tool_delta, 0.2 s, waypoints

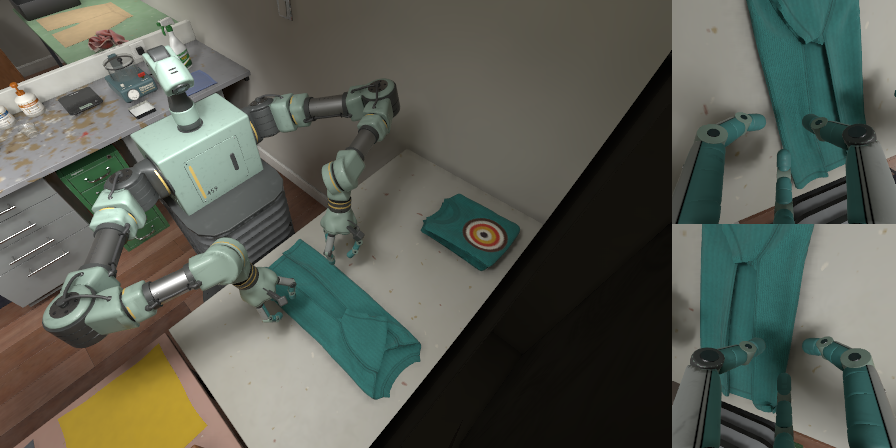R -188 813 394, 30 95 6, -86 30 -40, 49, tips 0 -33 147, 28 16 147, -28 16 147. L -41 810 535, -8 95 -30, -45 -30 -84, 48, tips 0 32 147, 28 -16 147, -28 -16 147. Base. Camera 901, -4 78 62, 100 6 0

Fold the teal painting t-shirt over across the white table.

R460517502491495489505t500498500i502501500m497502500 L459485503508495511505t500503500i502499500m498499500 B500500500
